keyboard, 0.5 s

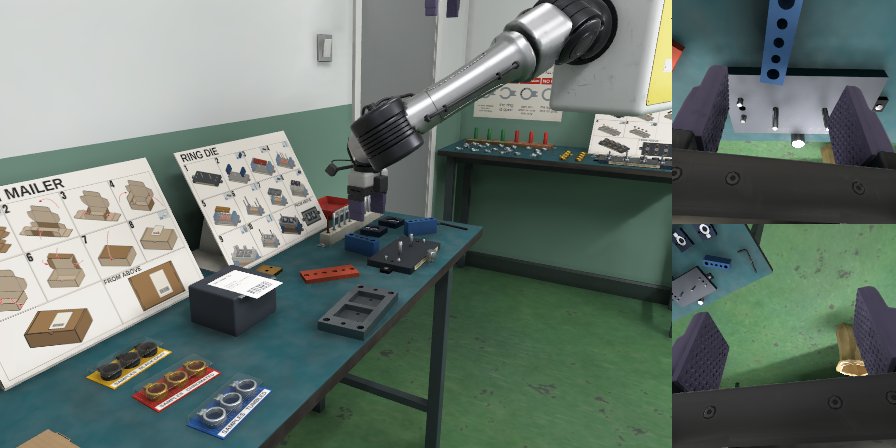R 318 -122 1689, 0 100 0, 73 0 68, 94. L 77 363 1228, 1 100 0, 64 0 77, 74. Base. Camera 1271, 0 31 95, 100 0 0

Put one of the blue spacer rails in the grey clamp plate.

L> a9 f28 w1 x37
